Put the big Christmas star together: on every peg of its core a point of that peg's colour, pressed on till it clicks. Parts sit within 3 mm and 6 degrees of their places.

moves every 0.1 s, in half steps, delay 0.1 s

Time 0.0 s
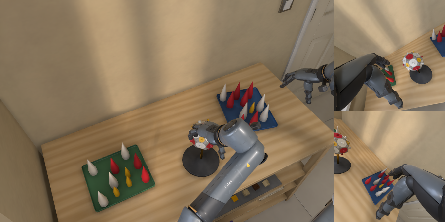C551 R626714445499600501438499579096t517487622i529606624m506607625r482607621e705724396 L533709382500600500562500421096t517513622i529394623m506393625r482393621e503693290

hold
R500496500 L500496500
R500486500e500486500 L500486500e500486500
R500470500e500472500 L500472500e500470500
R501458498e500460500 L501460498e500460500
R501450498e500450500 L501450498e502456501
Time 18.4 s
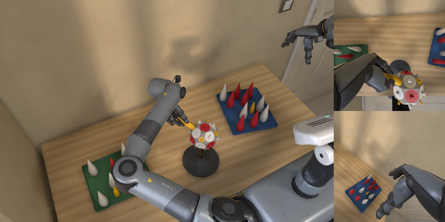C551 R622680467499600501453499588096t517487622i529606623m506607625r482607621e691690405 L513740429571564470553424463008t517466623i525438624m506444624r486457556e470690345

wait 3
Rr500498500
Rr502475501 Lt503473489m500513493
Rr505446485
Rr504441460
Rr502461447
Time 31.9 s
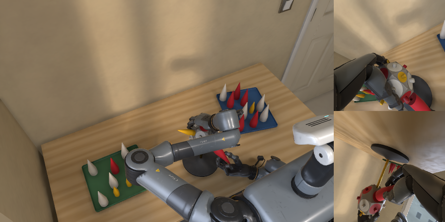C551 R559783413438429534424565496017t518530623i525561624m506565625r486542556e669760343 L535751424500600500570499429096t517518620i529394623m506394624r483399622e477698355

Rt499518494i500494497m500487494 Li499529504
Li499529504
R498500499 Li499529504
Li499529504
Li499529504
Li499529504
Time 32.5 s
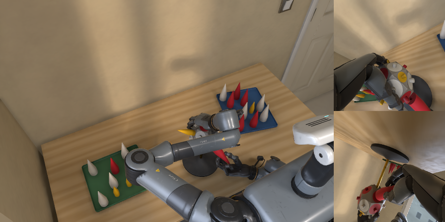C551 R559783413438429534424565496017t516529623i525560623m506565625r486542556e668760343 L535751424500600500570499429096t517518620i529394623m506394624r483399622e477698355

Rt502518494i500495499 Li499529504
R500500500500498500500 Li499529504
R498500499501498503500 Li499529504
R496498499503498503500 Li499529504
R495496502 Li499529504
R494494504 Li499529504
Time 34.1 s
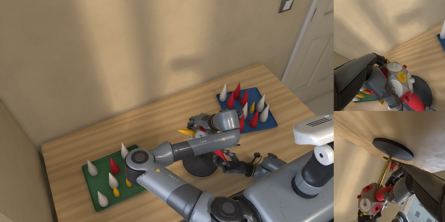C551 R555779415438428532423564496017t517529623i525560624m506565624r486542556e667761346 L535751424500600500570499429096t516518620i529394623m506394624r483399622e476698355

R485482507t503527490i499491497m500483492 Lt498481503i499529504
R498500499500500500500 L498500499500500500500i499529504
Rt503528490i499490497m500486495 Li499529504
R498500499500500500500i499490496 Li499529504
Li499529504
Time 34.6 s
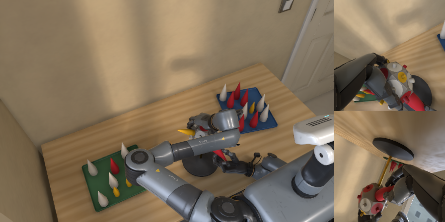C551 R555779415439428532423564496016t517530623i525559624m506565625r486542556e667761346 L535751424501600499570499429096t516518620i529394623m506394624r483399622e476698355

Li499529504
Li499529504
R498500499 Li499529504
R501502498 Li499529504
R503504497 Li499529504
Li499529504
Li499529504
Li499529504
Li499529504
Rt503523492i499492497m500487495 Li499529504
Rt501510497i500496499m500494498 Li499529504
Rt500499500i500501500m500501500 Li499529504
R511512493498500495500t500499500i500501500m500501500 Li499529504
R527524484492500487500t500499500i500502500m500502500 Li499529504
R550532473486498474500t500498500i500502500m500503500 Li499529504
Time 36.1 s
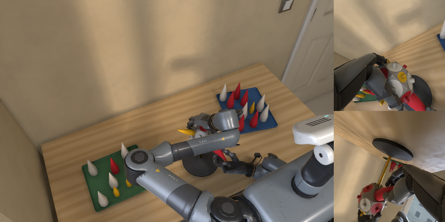C551 R557781414436430533425566495019t517528623i525561624m506566625r486542556e671759345 L535751424501600499570499429096t517518620i529394623m506394624r483399622e476698355

R572534466481496463500t500494500i501507501m500505500r500499503 Li499529504
R589528466483486460500t500490500i501513501m500510500r500499505 Li499529504
R595518473489472460500t500490500i501513501r500499505 Li499529504
R591504497499458461500m500505500r500499506 L500500500500506500500i499529504
R582488525507450464500t500497500r500499505e556378627 L500500500500514500500i499529504
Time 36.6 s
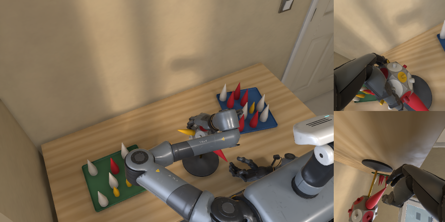C551 R575789406415458532450584479039t517519623i526573625m506576625r487541560e694740356 L535751424501600499570499429096t517518620i529394623m506394624r483399622e476698355

R575472551510450465500r500499504 L500500500500524500500i499530504
R574460567513452464500i500501500 L502500501502532501500i499530504r500502500
R573448582515456465500r500500501 L504500499502540501500i499529504m500520501
R568438595518460468500r500500501 L506500500500546500500t487480503i499530504r500499499
R558434604522468470500 L505500498500552500500t485480503i499529504m501519501r500500499
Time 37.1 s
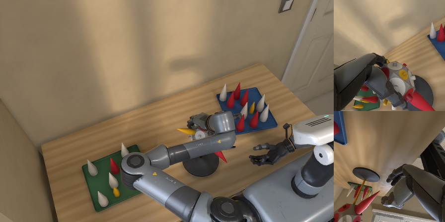C551 R598780420401494485498597476044t517516623i526577625m506577625r487540566e701702388 L534751424500600499553499415096t527518620i529395623m506395625r483402623e473697349

R545430612524474470500 L501500496502556501500t485480503i500528504m501520501
R529430615525478471500 L499500497503556499500i500528504m501519501r500502500e476484455
R517432619529480468500 L499500497501556498500t484480503i500528504m501519501r500503500
R506438619532482465500 L496500499500558500500t483479503i500528504m501519501
R497444620534482464500 L496502499502558501500i500528504m501520501r500501500
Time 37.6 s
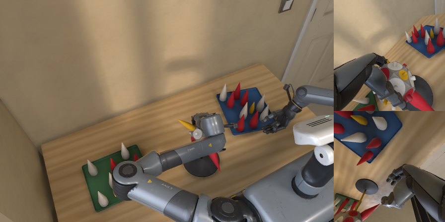C551 R607764447409525467527596498044t517516623i526577625m506577625r487540567e697692397 L535751423500600499516499401096t525519620i529395623m506395625r483402622e468694341

R490452616537484462500 L498502499502556501500t483479503i500528504m502520501r500502500
R486460610538484459500 L498502499500554500500i500528504m502520501
R485466607539482457500 L498502499501552498500i500529504m502520501
R482472604540482455500 L496502499503550499500i500528504m502520501r501503500
R479482599540482455500 L498500499502548501500t484479503i500528504m502520501r501503500e497476490
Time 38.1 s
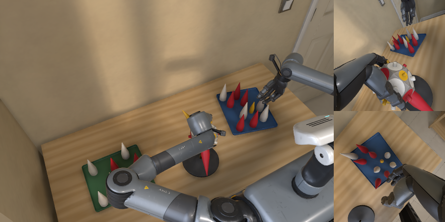C551 R607753480435570471560571538044t517516623i526577625m506577625r487540567e681704416 L535751423500600499468499405096t523519620i529395623m506395625r483402621e466690334

R479492594538480454500 L497500501502542501500i500528504m502520501r501503500
R480508591537480452500 L497502501502536501500i500528504m502520501r501503500
R480524584535480451500 L499502502502530501500t484479503i500528504m502520501r501504501
R479550569530480451500 L500500500502516501500i501528504m502520501r501504501
R477572551525480456500 L500500500500498500500i501528504m502520501r501504501
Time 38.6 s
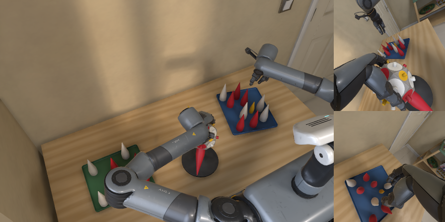C551 R604756505477597490571523566044t517516623i526577625m506577625r487540567e660709428 L534751423499600499445499417096t522519620i529395623m506395625r483402621e466687334

R483576530517486466500 L500502500500496500500i501527504m502520501r501503500
R489566513512492479500 L499502502i501527504m502521501r501503500
R492542504 L499502504502504501500i501527504m502521501r501504501
R496520501501498498500 Lt490479503i500527504m502521501r501505501
Li500528504m502521501r501505501
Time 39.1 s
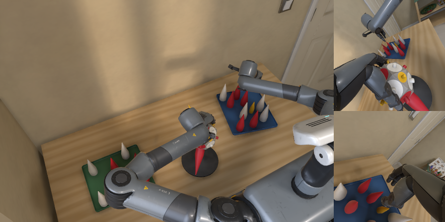C551 R602771511499600500568500574044t517516623i526577625m506577625r487540567e652715430 L535751422500600499448499415096t515519620i529395623m506394625r483400621e466687334

Li500527504m501521501r501505501
Lt492480503i500527504m501521501r501505501
Lt493480503i500527504m501521501r501505501
Li500527504m501521501r501505501
Lt494480503i500527504m501521500r501505501
R501500503 Li500527504m501522500
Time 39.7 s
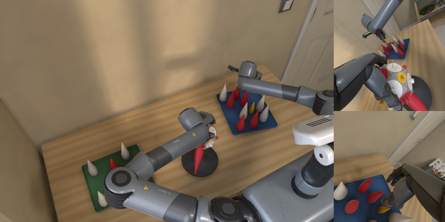C551 R602772511499600500567500574044t517516623i526577625m506577625r487540567e652715430 L535751422500600499447499415096t514518620i529395623m506393625r483399621e466687334

Lt495481503i500527504m501522501
Lt495481503i500528504m501522501
Lt496481503i500528504m501522501
Li500527504m501522501
Li500527504m501522501r501506501
R501512503t500505500i500495500m500495500e497498503 Li500527504
R498540506501500498500i499494500m500494500e489508500 Lt497481503i500527503
R497566508t500505500m500494500 Li499527504
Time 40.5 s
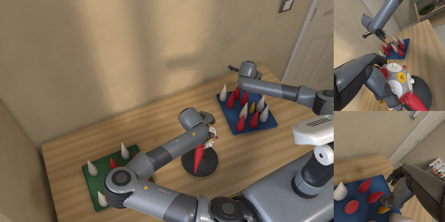C551 R602773511499600500567501574042t517517623i526576625m506576625r487540567e652715430 L535751423500600499447499415096t514518620i529395623m506394625r483399621e466687334

R496582505t500504500i499494500m500494500 Li499527504
R499578502t500504500i499494500m500494500 Li499527504
R501562498t500504500i499494500m500494500 Li499527504
R500540500t500504500i499494500m500494500 Lt497481504i499527504
R500518500t500504500i499494500m500494500 Li499527504
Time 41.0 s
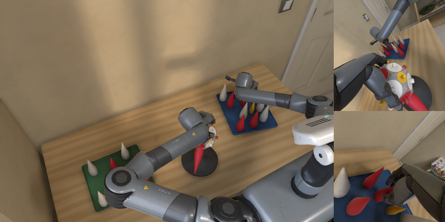C551 R602792512500600500567500574024t517525624i525565625m506565625r487540567e645723429 L535751423500600499447499415096t515518620i529395623m506394625r483399621e466687334

Rt500499500i499494500m500497500 Li499527504m500521501
Ri499493500m500499499 Lt498481504i499527504
Ri499493500 Li499527504
Rt501511498i500496498m500494498r500500499 Li499527504
Rt502522494i499493496m500490496r500500497 Li499527504
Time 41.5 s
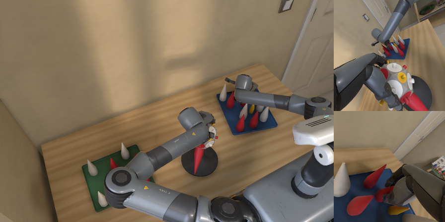C551 R602793513500600500567500574021t517523624i524558626m506563625r487540567e646724428 L535751423500600499447499415096t515519620i529395623m506394625r483400621e466687334

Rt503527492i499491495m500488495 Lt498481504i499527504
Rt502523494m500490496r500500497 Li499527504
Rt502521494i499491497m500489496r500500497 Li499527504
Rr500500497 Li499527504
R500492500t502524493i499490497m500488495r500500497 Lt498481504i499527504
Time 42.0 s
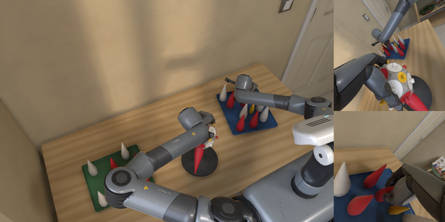C551 R602794512500600500567500574018t517526623i524558624m506562625r487540562e645724428 L534751423500600499447499415096t516518620i529395623m506394625r483400621e466687334

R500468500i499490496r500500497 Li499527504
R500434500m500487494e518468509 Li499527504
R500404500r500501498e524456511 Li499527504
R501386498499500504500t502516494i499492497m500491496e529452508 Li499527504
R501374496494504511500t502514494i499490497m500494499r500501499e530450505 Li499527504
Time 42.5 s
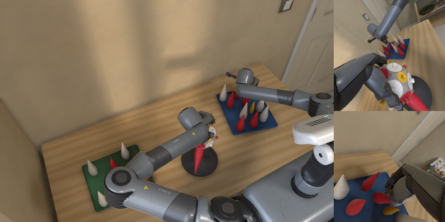C551 R602777512500600501567500574000t517542620i524552622m506551620r487541558e651715430 L534751423500600499447499415096t516519620i529395623m506394625r483400621e466687334

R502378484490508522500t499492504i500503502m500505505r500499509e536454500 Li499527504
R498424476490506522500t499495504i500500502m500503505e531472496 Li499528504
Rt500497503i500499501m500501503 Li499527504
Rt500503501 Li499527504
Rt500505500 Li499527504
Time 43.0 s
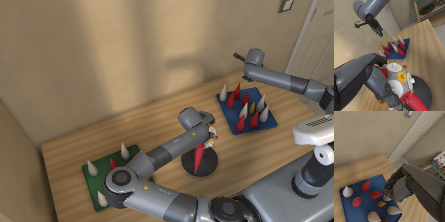C551 R601757509487599496569513571000t517538624i524552625m506552625r487540567e657709430 L534751423500600499447499415096t516519620i529395623m506394625r483400621e466687334

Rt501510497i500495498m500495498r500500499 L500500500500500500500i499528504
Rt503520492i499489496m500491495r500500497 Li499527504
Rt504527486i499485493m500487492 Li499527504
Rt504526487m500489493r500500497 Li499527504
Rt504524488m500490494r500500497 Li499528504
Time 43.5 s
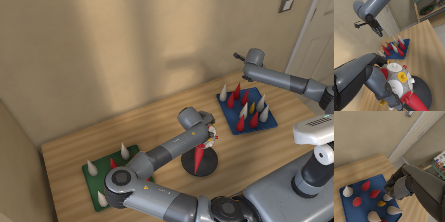C551 R601757509487599495569513571000t516543623i524551625m506548623r487540564e657709430 L534751423500600499447499415096t516519620i529395623m506394625r483400621e466687334

R501516503501498496500t503518490i499490495m500494496r500500498 Li499528504
R504544508507496488500t501500497i501506500m500508500r500500501 Li499527504
R505562510508494484500t500478501i502521501m500525503r500500504 Li499527504
R505562510506496483500t499470502i502523502m500529503r500500505 Li499528504
R503546510505496487500t499474502i502521500m500521501 Li499528504
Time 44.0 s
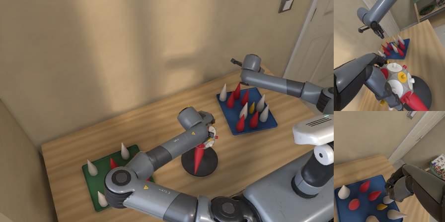C551 R602767511496600499568504573013t517534622i525564625m506563625r487540565e653714430 L534751423500600499447499415096t516519620i529395623m506394625r483400621e466687334

Rt500488500 Li499528504
R502504501i500504499 Li499527504
Li499527504
Li499527504
Rt500500501i500499500 Li499528504
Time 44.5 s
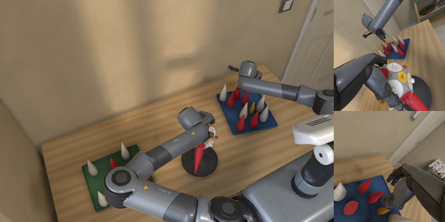C551 R603772512500600500567500574046t516515623i526578625m506578625r487540567e652715430 L534751423500600499447499415096t516519620i529395623m506394625r483400621e466687334

Rt501501501m500499500 Li499528504
Ri500499500 Li499528504
Li499527504
R501498498 Li499527504
Li499527504
Li499528504
Li499528504
Li499528504
R500504500t500503500i500497500m500497500 Li499527504
R500530500t500505500i500495500m500495500 Li499527504
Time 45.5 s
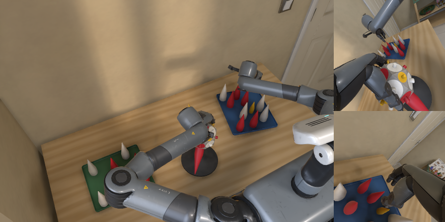C551 R603771512500600500567500574044t517517624i526577625m506577625r487540567e652715430 L534751423500600499447499415096t516519620i529395623m506394625r483400621e466687334

R499560502i500495500m500495500 Li499527504
R499580502t500504500i500495500m500495500e482526496 Li499528504
R501582503t500504500i500495500m500495500 Li499528504
R501566503t500504500i500495500m500495500 Li499528504
R500546500t500504500i500495500m500495500 Li499527504
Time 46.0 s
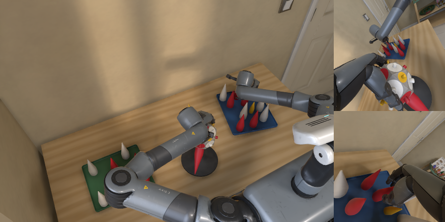C551 R603789512500600500567500574030t517523624i526569625m506569625r487540567e648720429 L534751423500600499447499415096t516519620i529395623m506394625r483400621e466687334

R500524500t500505500i500495500m500495500 Li499527504
Rt500505500i500495500m500495500 Li499527504
Rt499500500i500495500m500500499 Li499528504
Rt500499500i499495500m500501500 Li499528504
Rt500507498i500497499m500496499r500500499 Li499528504
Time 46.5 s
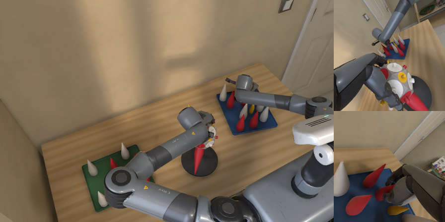C551 R603794512500600500567500574022t517525624i525562625m506565624r487540567e646723428 L534751423500600499447499415096t516519620i529395623m506394625r483400621e466687334

Rt502519495i500494497m500491497r500500497 Li499527504
Rt502520495 Li499527504
Rt502521494i499492497m500491496r500500497 Li499528504
Rt502521494i499491497m500490496r500500497 Li499528504
Rm500489496r500500497 Li499527504
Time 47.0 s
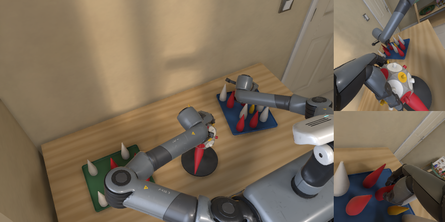C551 R603794512500600500567500574019t517528624i525562624m506564625r487540563e646723428 L534751423500600499447499415096t516519620i529395623m506394625r483400621e466687334

R500496500r500500497 Li499527504
R500474500r500500497 Li499528504
R500444500 Li499528504
R502412501r500501497 Li499528504
R503390499499500502500t502521493i499490497m500488495e526452511 Li499527504
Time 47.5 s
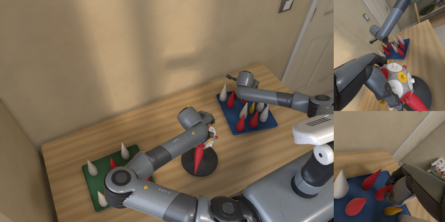C551 R603782512500600501567500574018t517528624i525562624m506564625r487540559e650719429 L534751423500600499447499415096t516519620i529395623m506394625r483400621e466687334

R501376496495504509500t502524492i499489497m500487495e529444508 Li499527504
R502376490491506520500t503527490i499488496m500485494r500501499e533450503 Li499528504
R496394463486508533500t503528489i499487495m500485493e550460492 Li499528504
R491422431480512544500r500502499 Li499527504
R489458413476514549500t503527490 Li499527504
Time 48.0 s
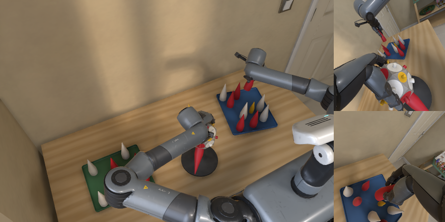C551 R601753504476597492569522569018t517529623i525562624m506564625r487542557e662708428 L534751423501600499447499415096t516519620i529395623m506394625r483400621e466687334

R485486405475514553500 Li499527504
R485506405476514555500 Li499528504
R486514408475516557500 Li499528504
R485520412473516556500e573490439 Li499528504
R484522414473516556500 Li499527504
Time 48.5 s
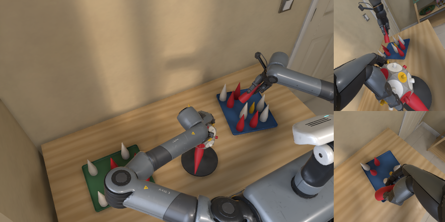C551 R595753479431570481554567551018t517529623i525561624m506564625r486543556e683706414 L534751423500600499447499415096t516519620i529395623m506394625r483400621e466687334

R485524418473516558500 Li499527504
R485526418475514559500 Li499527504
R482528419475514557500 Li499528504
R480530419475516557500 Li499528504
R478530420475516559500 Li499528504
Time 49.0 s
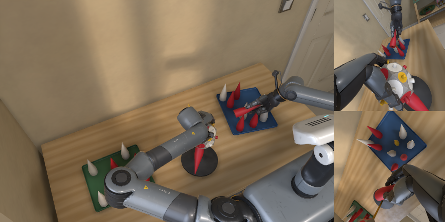C551 R589758457404520482515595527018t517529623i525561624m506564625r486543556e696707396 L534751423501600499447499415096t516519620i529395623m506394625r483400621e466687334

R478532420475516559500 Li499527504
R474532418475516557500 Li499527504
R471534415478516556500 Li499528504
R466536411478514556500 Li499528504
R460538411477514553500 Li499528504
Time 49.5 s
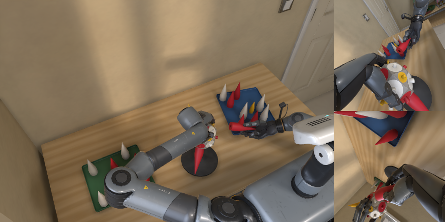C551 R581766435406465498465593506018t517529623i525561624m506564625r486543556e697734371 L534751423501600499447499415096t516519620i529395623m506394625r483400621e466687334

R450544410479514552500 Li499527504
R440548412480514550500 Li499527504
R425548430483512543500 Li499527504
R414546454487508531500 Li499528504
R422534480493504519500 Li499528504
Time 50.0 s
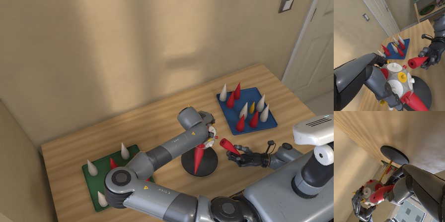C551 R567777416428433517432573499018t517529623i525561624m506564625r486543556e679754347 L534750423500600499447499415096t516519620i529395623m506394625r483400621e466687334

R441518498497500508500 Li499527504
R469508504t504527490i499488496m500484493 Li499527504
Li499528504
Li499528504
Li499528504
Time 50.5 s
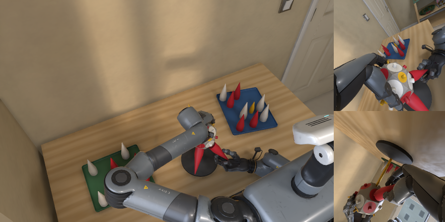C551 R556780415432429519427569498018t517529623i525562624m506564625r486543556e666762347 L534750423500600499447499415096t516519620i529395623m506394625r483400621e466687334

Li499527504
Li499527504
Li499528504
Li499528504
R503500503 Li499528504
R512506513501498496500 Li499527504
R522512521504496495500 Li499527504
R517508517 Li499527504
